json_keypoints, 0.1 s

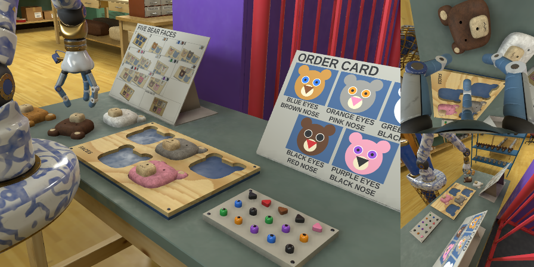R 401 284 109, 0 -1 -100, 96 -29 0, 62, tips 0 -39 147, 34 20 147, -34 19 147. Base. Camera -158 -793 488, 64 66 -38, 72 -69 0
{"arm": {"points": [401.0, 285.8, 228.6, 361.4, 296.1, 108.6, 440.1, 272.6, 108.6], "thumb": [0.0, -39.1, 146.8], "index": [33.8, 19.5, 146.7], "middle": [-33.8, 19.3, 146.6]}, "base": [0.0, 0.0, 0.000]}

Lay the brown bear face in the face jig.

{"arm": {"points": [407.7, 331.3, 227.8, 371.8, 350.3, 107.6, 444.9, 313.1, 107.9], "thumb": [0.0, -38.3, 146.8], "index": [34.4, 19.9, 146.7], "middle": [-33.1, 18.7, 146.5]}, "base": [-0.1, -0.1, 0.000]}
